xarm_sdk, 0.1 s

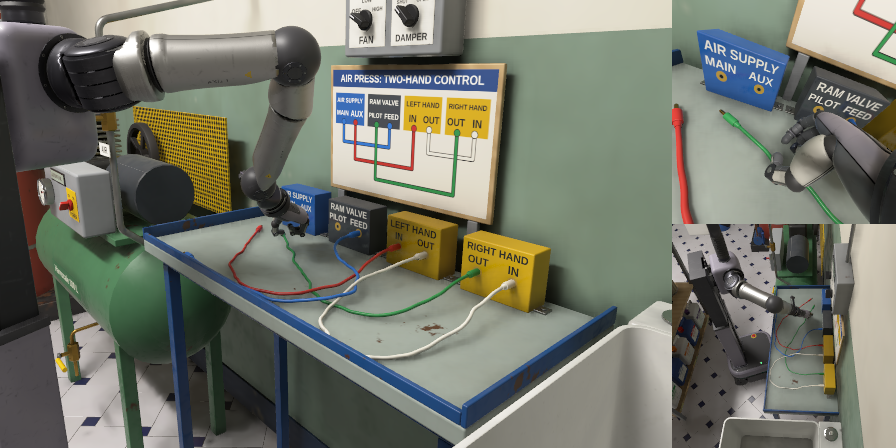R 465 -216 30, 28 40 -87, 82 -57 0, 8, tips 15 24 90, 15 54 92, 5 36 63, -8 34 55. Base. Camera -490 -865 386, 84 46 -27, 48 -88 1
arm.set_servo_cartesian([465.0, -215.5, 30.1, -180.0, -29.4, 55.3])
arm.set_gripper_position(89)
arm.move_thumb(14.8, 24.2, 90.1)
arm.move_index(14.7, 54.1, 91.8)
arm.move_middle(5.4, 36.4, 62.6)
arm.move_ring(-8.3, 33.5, 55.2)
base.move(0.0, 0.0, 0.0)

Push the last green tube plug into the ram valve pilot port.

arm.set_servo_cartesian([499.2, -168.1, 27.8, -179.9, -28.9, 52.7])
arm.set_gripper_position(95)
arm.move_thumb(14.8, 23.6, 90.2)
arm.move_index(14.6, 54.5, 91.4)
arm.move_middle(5.4, 36.5, 62.7)
arm.move_ring(-8.4, 33.9, 54.8)
base.move(-0.1, -0.2, 0.0)
